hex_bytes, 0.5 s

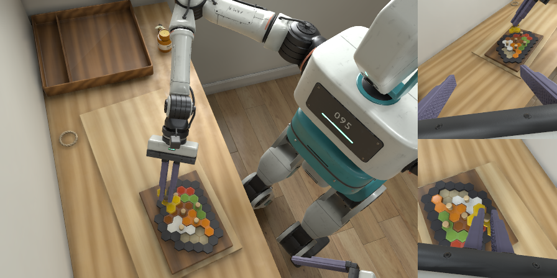R -37 977 368, -10 76 -64, -99 1 16, 13. L 251 844 108, -76 60 25, 35 4 94, 128. Base. Camera 1083, 7 87 49, 100 -8 0

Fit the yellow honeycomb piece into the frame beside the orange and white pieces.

91D62591FAEB80147EFFF800800800800800800000800800800
